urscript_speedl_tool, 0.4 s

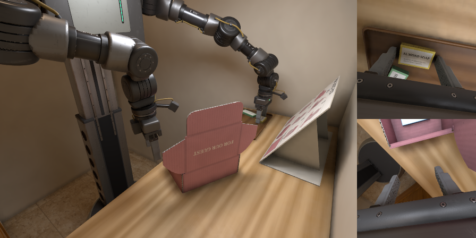R -92 353 505, 8 100 4, 41 0 -91, 70. L 420 468 925, 0 100 0, -64 0 -76, 77. Base. Camera 488, -1 45 90, 100 3 0

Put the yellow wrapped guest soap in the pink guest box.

speedl(in_tool([0.000, 0.000, 0.000, 0.00, 0.00, 0.00]), a=5) # right
rq_move(94) # right
speedl(in_tool([0.000, -0.002, 0.003, 0.00, 0.00, 0.00]), a=5) # left
rq_move(130) # left
set_base([0.000, 0.000, 0.000])
